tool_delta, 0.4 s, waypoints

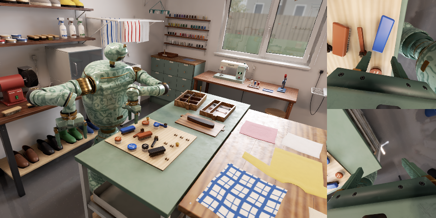R -399 583 844, 1 100 0, -77 0 -64, 110. L -161 672 1238, 0 100 1, -70 -1 71, 56. Base. Camera 757, 3 42 91, 100 -7 0

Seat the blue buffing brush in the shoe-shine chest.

R500499500500499499500 L546491510501501512497 B500500501
